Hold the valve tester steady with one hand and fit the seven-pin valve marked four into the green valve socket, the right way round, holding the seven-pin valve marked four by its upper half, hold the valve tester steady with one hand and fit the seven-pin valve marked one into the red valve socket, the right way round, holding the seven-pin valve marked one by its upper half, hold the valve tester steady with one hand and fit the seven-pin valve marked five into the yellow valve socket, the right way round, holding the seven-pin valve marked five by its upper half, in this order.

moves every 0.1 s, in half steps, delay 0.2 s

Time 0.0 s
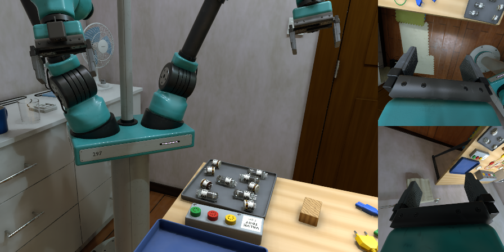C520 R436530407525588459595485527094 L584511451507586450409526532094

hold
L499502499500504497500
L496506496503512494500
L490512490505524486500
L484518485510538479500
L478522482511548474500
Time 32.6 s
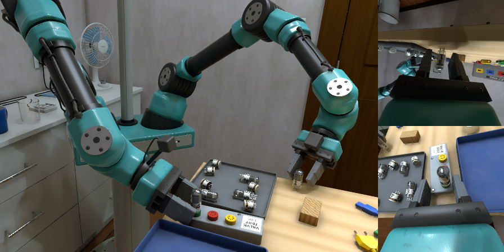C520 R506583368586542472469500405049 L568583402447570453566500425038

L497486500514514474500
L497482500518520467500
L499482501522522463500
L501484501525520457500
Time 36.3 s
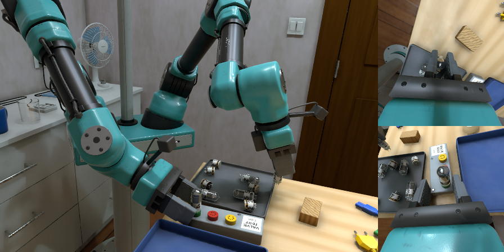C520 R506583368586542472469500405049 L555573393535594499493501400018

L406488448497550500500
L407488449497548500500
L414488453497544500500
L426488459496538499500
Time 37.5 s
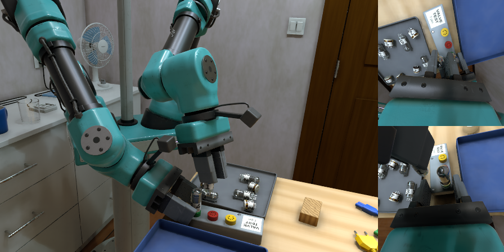C520 R506583368586542472469500405049 L513567370525593472426500433018

L503502486
L504504473
L505508463
L506512462
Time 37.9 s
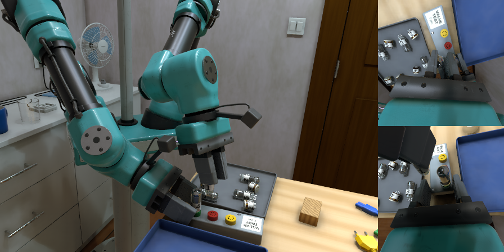C520 R506583368586542472469500405049 L514567370525593473426500433018

L504516470
L503514483
L503512491
L500514497
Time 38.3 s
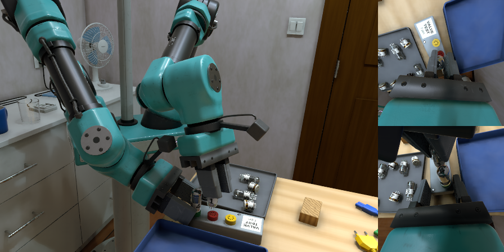C520 R506583368586542472469500405049 L515569362525593473426500432018

L499514499
L499516499
L500516500
L500516500
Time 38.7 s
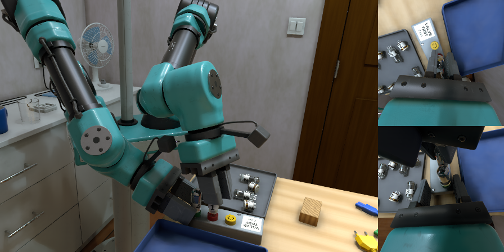C520 R506583368586542472469500405049 L515571361525593473426500432018

L499516499
L499516499
hold
hold
L500518500
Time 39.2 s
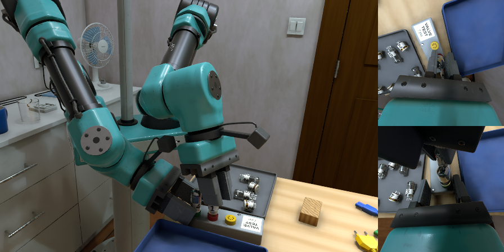C520 R506583368586542472469500405049 L515572361525593473426500432018

L500522500
L499528499
L499532499
L499532499
hold
L500522500
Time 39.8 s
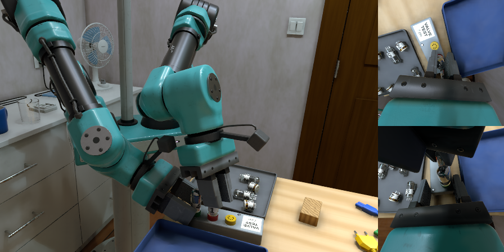C520 R506583368586542471469500405049 L515573361525593472426500432018

L500516500
L500510500
L499506499
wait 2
L500506500500500500510
L500506500500500500505
hold
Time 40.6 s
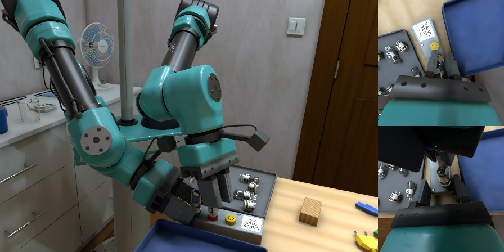C520 R506583368586542471469500405049 L515573361525593473426500432018

hold
L500496500
L500488500
L500478500
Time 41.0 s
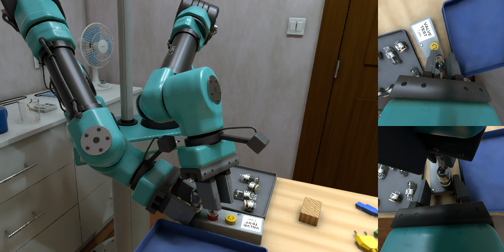C520 R506583368586542472469500405049 L515574360525593473426500432023

L500468500
L499460501
L500456503500498500500
L507464510501494499508
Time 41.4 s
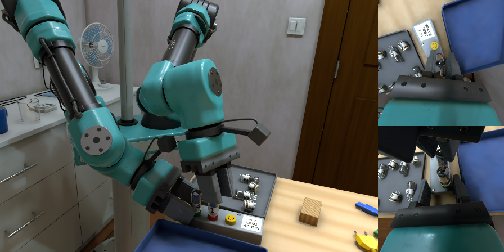C520 R506583368586542472469500405049 L515570361525593473426500433023

L517480522500488497500
L528500538500480497500
L538518553500472494500
L544530561498468493500
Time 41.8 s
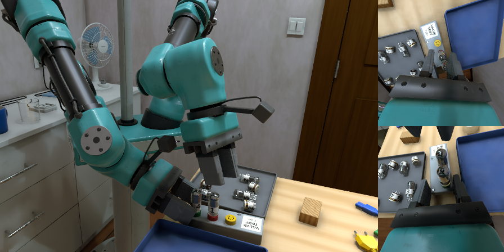C520 R506583368586542472469500405049 L517562363527593474430501429031

L545538566496466493500
L544540564497468494500
L536534557496472496500
L528526546494478497500
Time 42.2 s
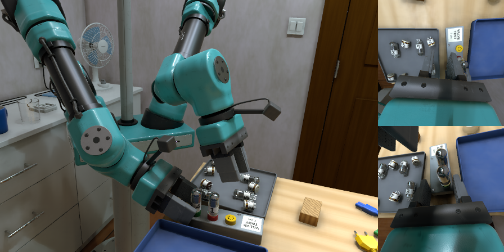C520 R506583368586542472469500405049 L526568376537591480448502415031

L520518531497486497500
L510510515499492499500
L504504507
hold
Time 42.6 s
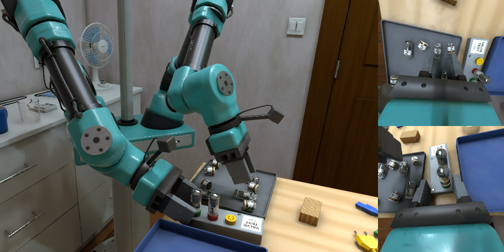C520 R506583368586542472469500405049 L532573386542589483462500408031

hold
hold
L500508500
L500518500
L500528500
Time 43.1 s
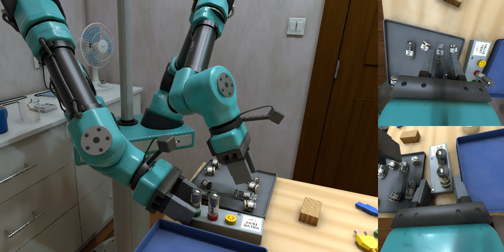C520 R506583368586542472469500405049 L532574387542589484464500407031

L500532500
L500532500
L500526500
L500518500
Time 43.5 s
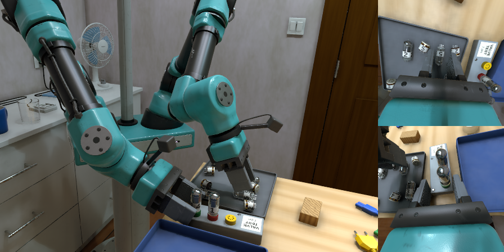C520 R506583368586542472469500405049 L533580387542589484464500407031

L500512500
hold
hold
L500500500500500500469
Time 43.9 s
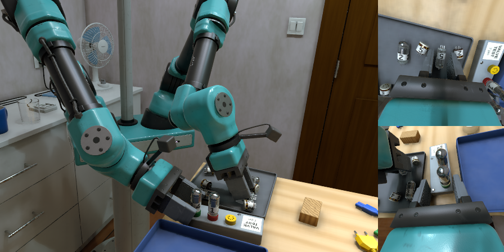C520 R506583368586542472469500405049 L533584387542589484464500407031

hold
hold
hold
hold
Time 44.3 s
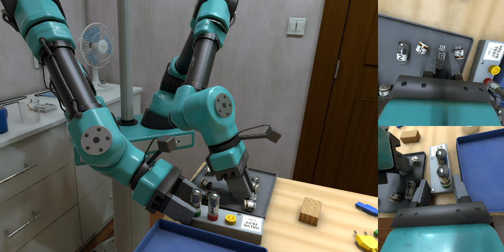C520 R506583368586542472469500405049 L533584387542589484464500407019

hold
L500492500
L501484501501498501500
L503478506502494507500
L504474513500490514500
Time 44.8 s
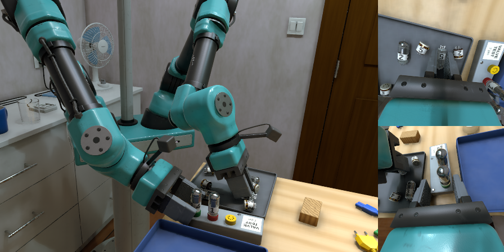C520 R506583368586542472469500405049 L533583387542589484464500407018

L507472518502484524500
L509478525505480532500
L510484530505478541500
L509488528502478544500
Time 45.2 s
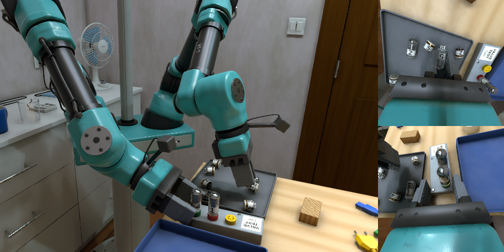C520 R506583368586542472469500405049 L534578390531594488474497404018

L509490528499478547500
L506490528498476548500
L508494527497476550500
L508496527494478550500
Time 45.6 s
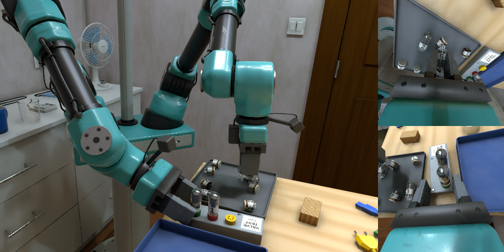C520 R506583368586542472469500405049 L536575396504600491490492401018

L509498525492476551500
L508498524491476550500
L510500524491474550500
L510502524490474551500
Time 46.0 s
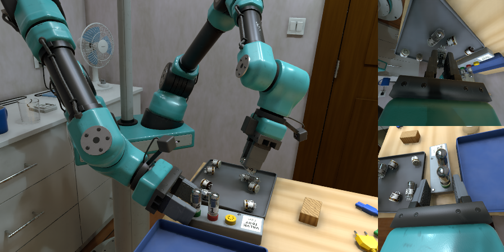C520 R506583368586542472469500405049 L537574402466592483515487402018

L512504522488472550500
L513506524488470547500
L516510524490468545500
L516512521489468543500
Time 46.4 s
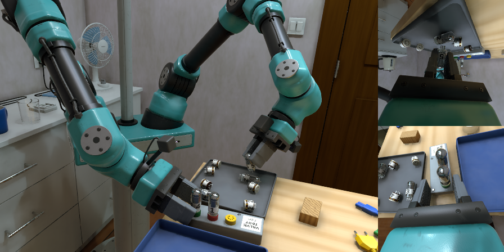C520 R506583368586542472469500405049 L540575407440572465539489409018

L516516518491470536500
L514520514493476527500
L510522510496484518500
L506520506499492510500
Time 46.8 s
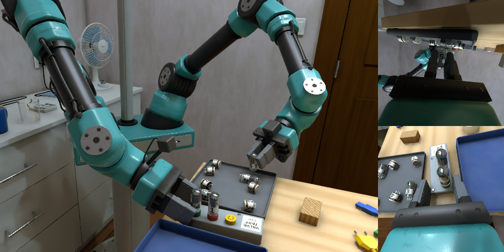C520 R506583368586542472469500405049 L543577411433550446561497421018

L501514501
L500508500
hold
hold
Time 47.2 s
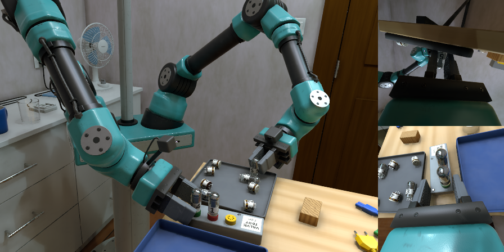C520 R506583368586542472469500405049 L544581412433545441566500425018

L501500501500500500520
hold
L500500500
hold
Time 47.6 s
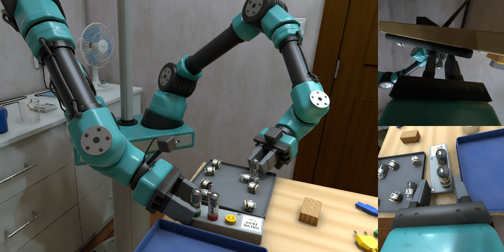C520 R506583368586542472469500405049 L544581412433545441566500425027

hold
L499494501503504497500
L496488501504508493500
L494478500508516486500
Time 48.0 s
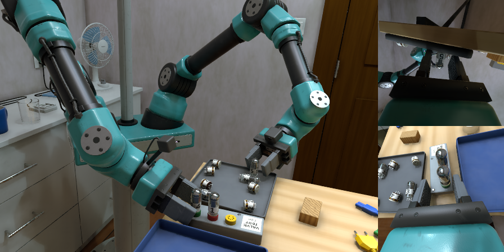C520 R506583368586542472469500405049 L544581412433545441566500425038

L494472503515522479500
L494470503519526471500
L497472503521526467500
L497476503525524463500
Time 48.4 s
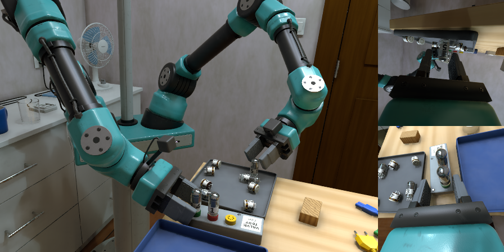C520 R506583368586542472469500405049 L543577413432556453557499418038

L500480503528520460500
L501486501526516458500
L503490503525516454500
L503494503525514451500
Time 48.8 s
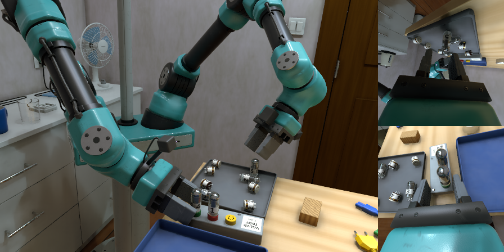C520 R506583368586542472469500405049 L543571413446582479540502408038

L504498501525510451500
L506502500523510450500
L506506500520510447500
L506512500516510446500
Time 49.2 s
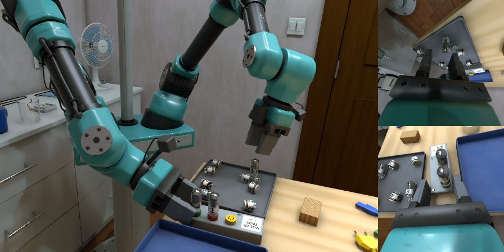C520 R506583368586542472469500405049 L544569414477597499533507406038

L506516500513510446500
L507518498512510447500
L506522497509510448500
L504524496505512452500
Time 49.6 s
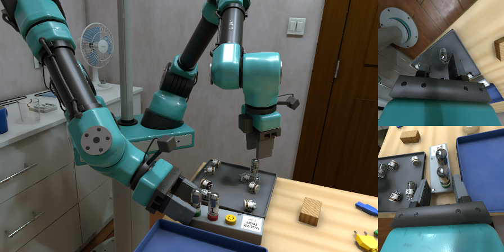C520 R506583368586542472469500405049 L545572413517598511528506404038

L501524496502512460500
L501520496499510472500
L500514497498506482500
L499508499500502492500
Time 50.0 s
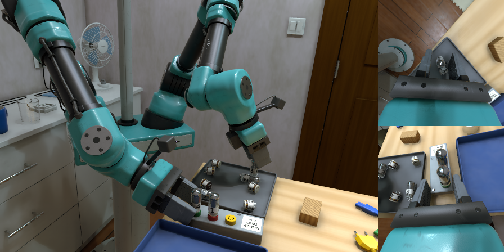C520 R506583368586542472469500405049 L546576413546588512522502403038

L500504500
hold
hold
L500500500500500500462
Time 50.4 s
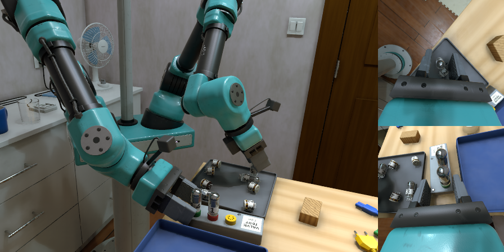C520 R506583368586542472469500405049 L546578412553584511520500402038

hold
hold
hold
hold
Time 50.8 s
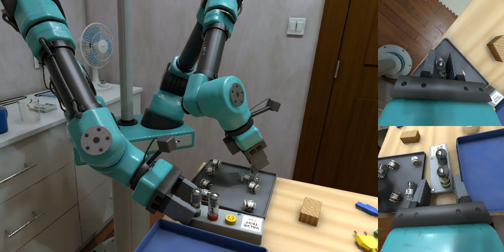C520 R506583368586542472469500405049 L546578412553584511520500402023

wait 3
L500494500
L500486500
L499474496500502500500
L496468490501506501500
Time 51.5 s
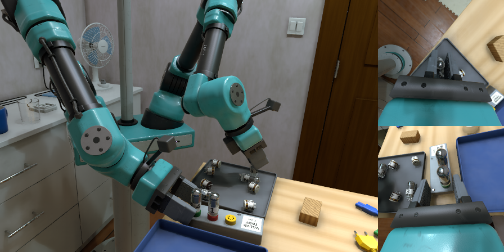C520 R506583368586542472469500405049 L546578412553584511520500402018

L488466475500516503500
L478470457500528506500
L468476438500540506500
L459482422500550506500
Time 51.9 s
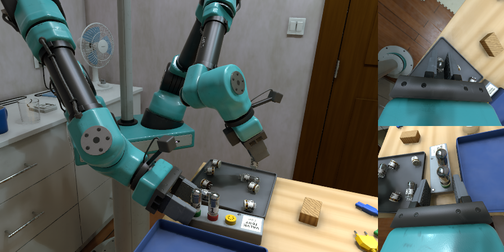C520 R506583368586542472469500405049 L545571409553585508514500401018

L453486413499556504500
L452488412497560503500
L452488409496560501500
L452488412496558499500
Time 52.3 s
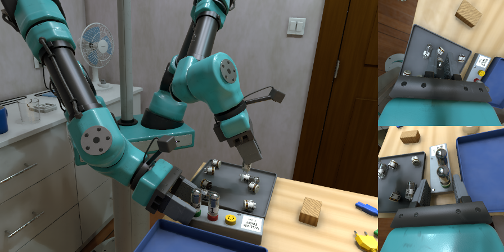C520 R506583368586542472469500405049 L536567393549587490478501402018

L456488419496552496500
L462488430497546494500
L472492451496534496500
L481496468496522496500
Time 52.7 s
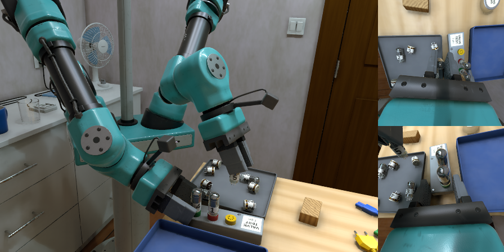C520 R506583368586542472469500405049 L526564374541586469440500420018

L493498485
hold
L500500500
hold
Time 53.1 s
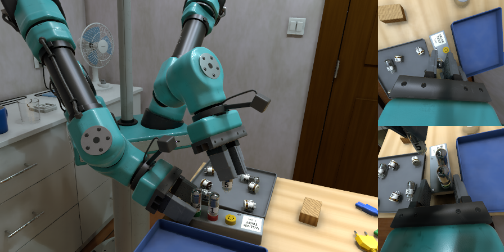C520 R506583368586542472469500405049 L522563367537584460427500432018

L500500497
L503506489
L504514476
L504522467
L504526465
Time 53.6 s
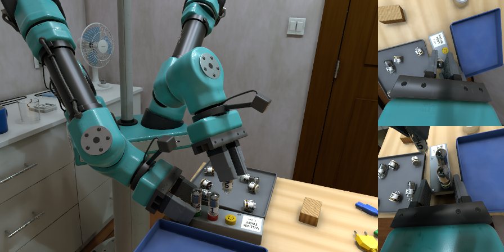C520 R506583368586542472469500405049 L522563366537584460427500432018

L504526473
L503522483
L501516493
L501514499
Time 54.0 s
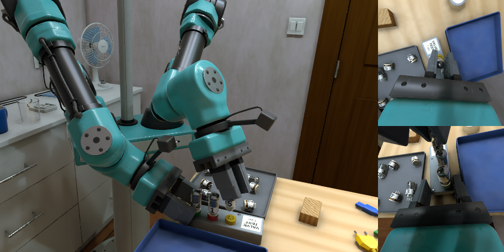C520 R506583368586542472469500405049 L523569359537584460427500432018

L500512500
L500516500
L500516500
L500516500
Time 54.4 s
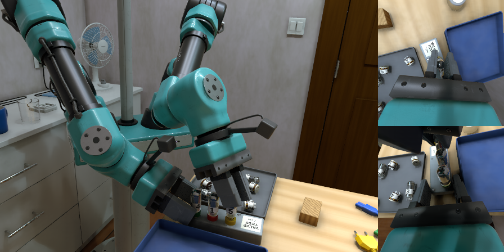C520 R506583368586542471469500405049 L523571358537584460427500432018

L500516500
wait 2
L500518500
L500522500
L500528500
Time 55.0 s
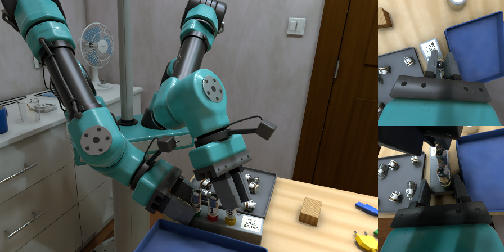C520 R506583368586542471469500405049 L523571358538583460427500432018

L500532500
L500532500
hold
L500522500
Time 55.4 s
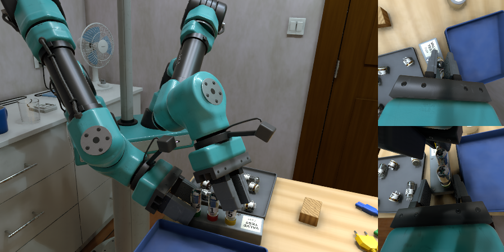C520 R506583368586542471469500405049 L523572358538583459427500432018

L500516500
L500510500
L500506500
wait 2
R500500500500500500510 L500506500501500501510
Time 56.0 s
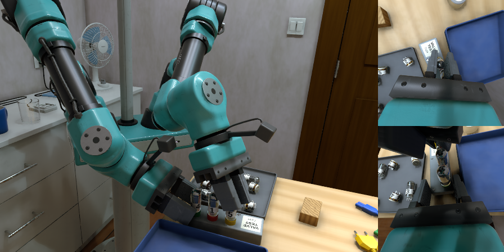C520 R506583368586542471469500405049 L523572358538583460427500432018

L500506500501500501505
hold
hold
R500496500 L500494500
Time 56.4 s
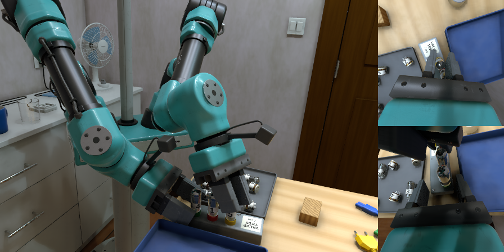C520 R506583368586542471468500405059 L523573358537584460427500432023

R500490500 L500486500
R493476502 L497474503
R480462506 L492462509
R466450512 L479450522500500500527
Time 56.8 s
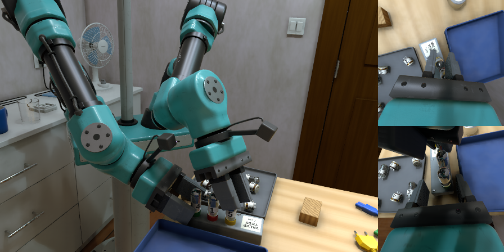C520 R506582368586542471469500405059 L523572358537584460427500432023

R452444518 L465442536
R441440521 L458438546
R438444521 L454444550
R449454518 L460456545
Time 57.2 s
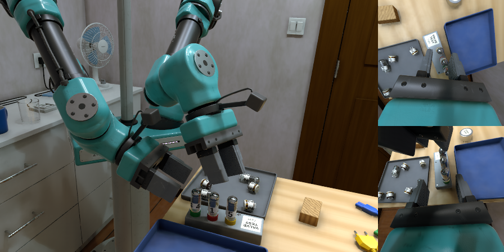C520 R499572371586542471468500405059 L518561362537584460427500432036

R465468513 L471468533
R482484507 L486484517
R493494502 L493494507
R500498500
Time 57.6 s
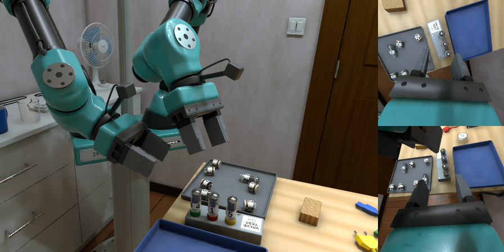C520 R487561375586542471468500405059 L510551372537584460427500432050

hold
hold
hold
hold
